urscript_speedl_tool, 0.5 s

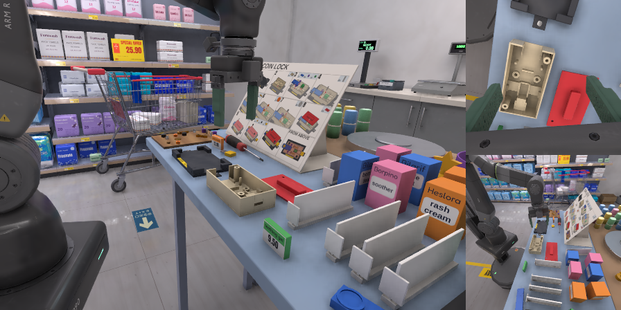R 10 112 563, 0 100 0, 66 0 75, 92. Base. Camera 266, 1 33 94, 100 -3 0

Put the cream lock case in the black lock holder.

speedl(in_tool([-0.050, -0.058, 0.121, 0.00, -0.01, 0.59]), a=5)
rq_move(42)
set_base([0.000, 0.000, 0.000])
